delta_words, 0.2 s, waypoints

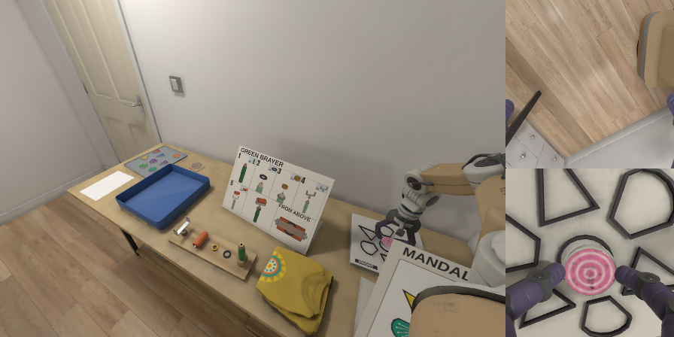R 506 628 426, 0 100 0, -72 0 69, 41, tips 0 -29 146, 0 29 146. L -593 336 -292, 0 100 0, 87 0 50, 126, tips 0 75 146, 0 -74 147. Base. Head -30 35. Camera 676, 0 58 82, 100 0 0

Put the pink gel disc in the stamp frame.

R right 0 close 15t500509498i500487497 L right 0 tipaway 0 B500500500
